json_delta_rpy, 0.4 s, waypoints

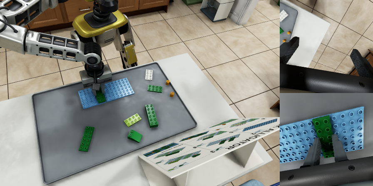R 347 -249 33, 0 0 -100, -22 -97 0, 24. L 347 247 331, 0 0 -100, 0 100 0, 110. Base. Camera 835 -446 711, -45 40 -80, 59 80 6

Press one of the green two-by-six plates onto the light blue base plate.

{"right": {"position": {"x": 0.2, "y": 0.1, "z": -15.5}, "rotation": {"roll": 0.1, "pitch": 0.1, "yaw": 0.0}, "grip": 0.00}, "left": {"position": {"x": 0.4, "y": -0.2, "z": -0.1}}}
